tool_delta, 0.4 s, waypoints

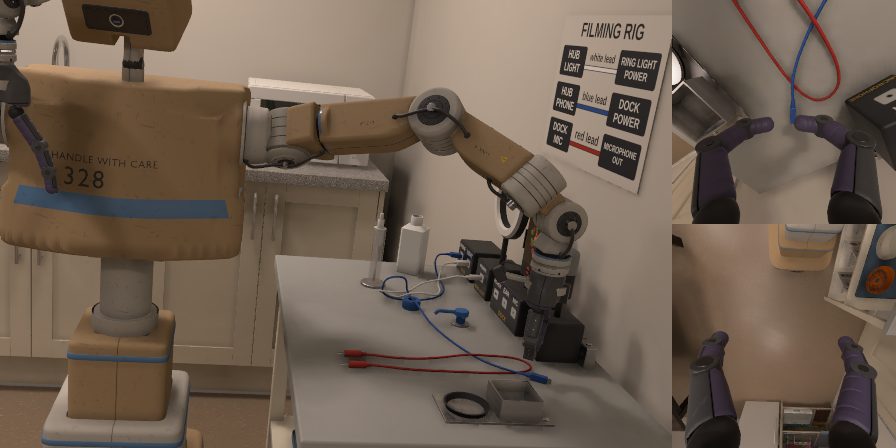R -421 236 918, 0 100 0, 99 0 13, 126, tips 0 -74 146, 0 74 147. L 377 484 1093, 0 100 0, 42 0 91, 21, tips 0 19 130, 0 -18 130. Base. Camera 533, 3 26 96, 99 -11 0

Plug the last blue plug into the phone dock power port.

R499500500 L484512504500500500499t500500500i500500500 B500500500
